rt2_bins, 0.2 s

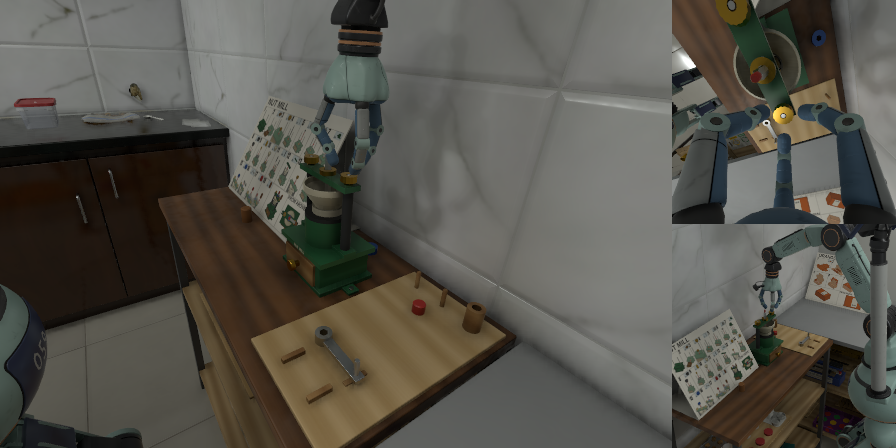R 514 -61 240, 0 4 -100, 62 -79 -3, 38, tips 0 -27 146, 23 13 147, -23 14 147. Base. Camera 196 -485 394, 51 73 -45, 83 -55 4

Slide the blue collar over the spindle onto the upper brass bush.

0 146 139 146 126 127 182 185 128 128 128 128 128 128 128 128 128 128 128 128
